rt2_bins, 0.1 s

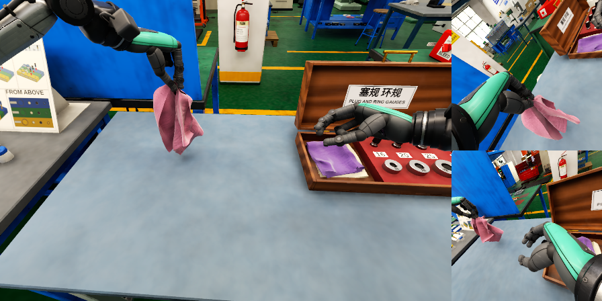R 487 -179 174, -11 86 -50, 99 12 -1, 26, tips 15 26 124, 23 68 125, 6 67 125, -10 40 66, -22 39 59. L 578 154 236, 17 -12 -98, -78 59 -20, 0, tips 15 -37 126, 24 -50 126, 4 -49 126, -10 -43 56, -22 -42 51. Base. Head 4 36. Camera 149 6 444, 72 6 -70, 7 -100 -1

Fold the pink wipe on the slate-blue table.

0 128 128 128 128 128 128 184 128 128 128 128 128 128 128 128 128 128 128 128 128 128 128 122 120 134 128 128 128 255 128 128 128 128 128 128 128 128 128 128 128 128 128 128 128 128 128 128 128 128
